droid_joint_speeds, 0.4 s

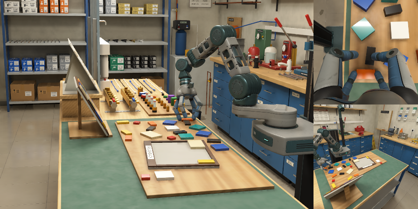R joints 32 32 26 108 -29 66 7, 398 -295 46, 1 43 -90, 69 -66 -30, 73, tips 0 -40 156, 34 0 154, 0 51 157, -51 0 157. Torso joints 577. Base. Camera 1061 1698 563, -24 -95 -22, -97 24 1

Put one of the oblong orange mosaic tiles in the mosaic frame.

[-0.04, 0.04, -0.16, 0.00, -0.20, 0.13, 0.22, 0.59, 0.000, 0.000, 0.000, 0.000, 0.000, 0.000, 0.000, -0.007, 0.001, 0.006, 0.000, 0.001, 0.000, 0.000, 0.000, 0.000]
